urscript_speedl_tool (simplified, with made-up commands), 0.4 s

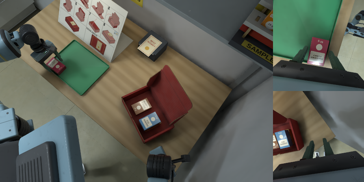R 136 872 42, 24 96 13, 44 1 -90, 30. L -402 967 525, 24 95 -19, -59 -1 -81, 70. Base. Camera 1003, 2 93 37, 100 -3 0

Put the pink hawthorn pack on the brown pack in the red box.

right: speedl(in_tool([0.000, 0.000, 0.000, 0.00, 0.00, 0.00]), a=5)
right: rq_move(186)
left: speedl(in_tool([0.000, 0.000, 0.002, 0.00, 0.00, 0.00]), a=5)
left: rq_move(152)
set_base([0.000, 0.000, 0.000])
